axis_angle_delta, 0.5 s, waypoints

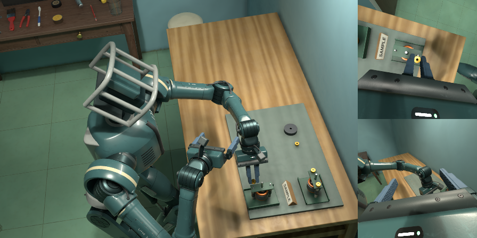R 385 -50 432, 22 94 -25, 96 -17 21, 110. L 493 13 133, 15 -41 -90, -93 -36 1, 16. Base. Camera 596 -992 1635, -22 63 -75, 97 23 -10

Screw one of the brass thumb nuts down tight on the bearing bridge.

right position: 0.0 0.0 0.0
left position: 0.3 -1.2 -0.2; rotation: -0.48 -0.88 0.01 0.1; gripper: 0.9
base: 0.0 0.0 0.0
